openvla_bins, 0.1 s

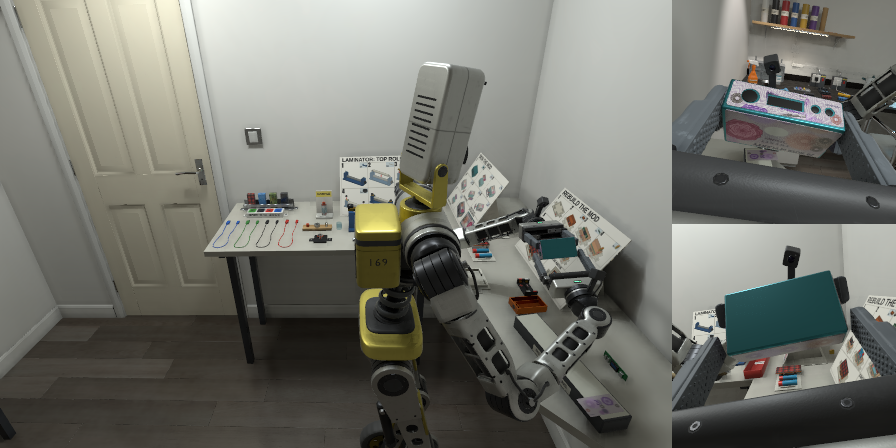R 610 88 1078, 1 -69 73, 99 -10 -11, 106. L 609 53 1091, -7 32 -95, -99 10 10, 90. Base. Camera 868, -4 -89 -45

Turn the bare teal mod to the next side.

128 128 128 128 128 128 154 128 128 128 128 128 128 116 128 128 128
